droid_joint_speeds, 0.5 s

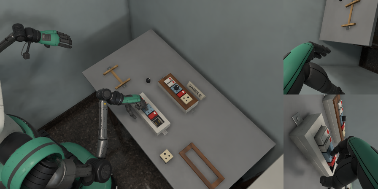R joints 27 19 -28 107 -28 -104 17, 499 -274 63, -15 -62 -77, 96 -26 3, 37, tips 15 11 125, 13 81 125, 6 44 74, -10 40 66, -21 39 59. L joints 33 57 -15 119 61 -73 -27, 515 265 183, 34 24 -91, -59 81 -1, 96, tips 15 12 123, 21 -106 124, 4 -106 125, -13 -107 122, -28 -104 102. Torso joints 247. Base. Camera 144 -610 1169, 35 31 -88, 60 -80 -5

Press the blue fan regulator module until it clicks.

[0.00, 0.02, -0.02, -0.02, 0.02, 0.01, 0.04, 0.59, 0.000, 0.000, 0.000, 0.005, 0.005, 0.000, 0.000, 0.000, 0.000, 0.000, 0.000, 0.000, 0.000, 0.000, 0.000, 0.01, 0.00, -0.01, 0.00, 0.00, 0.00, 0.00, 0.00, 0.000, 0.000, 0.000, 0.000, 0.000, 0.000, 0.000, 0.000, 0.000, 0.000, 0.000, 0.000, 0.000, 0.000, 0.000, -0.001, 0.000, 0.000, 0.000]
